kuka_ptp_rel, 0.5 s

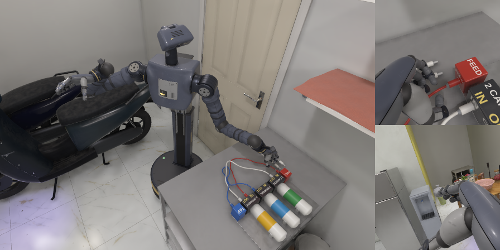R joints 55 55 -17 143 18 -108 106, 495 -315 499, 88 17 -44, 34 -87 35, 96, tips 15 -12 123, 21 106 124, 4 106 125, -13 107 122, -28 104 102. L joints -10 17 56 110 -18 -96 97, 196 687 67, 29 34 -89, 82 -57 4, 10, tips 18 -29 106, 17 -65 108, 7 -43 72, -10 -41 62, -22 -40 55. Torso joints 774. Camera 1071 480 1058, -69 -26 -67, -36 93 1

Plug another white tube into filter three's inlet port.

R: PTP_REL {A1 0.04, A2 -0.05, A3 -0.07, A4 -0.13, A5 -0.04, A6 0.07, A7 -0.04}
L: PTP_REL {A1 -7.25, A2 -4.09, A3 6.25, A4 -2.46, A5 2.86, A6 10.90, A7 0.60}
L: GRIP(10.4)
L: SET_thumb({thumb_x -0.9, thumb_y -0.1, thumb_z 1.0})
L: SET_middle({middle_x -1.0, middle_y -0.1, middle_z 0.9})
L: SET_ring({ring_x 0.2, ring_y -0.1, ring_z 2.6})
L: SET_little({little_x 0.9, little_y -0.4, little_z 3.1})
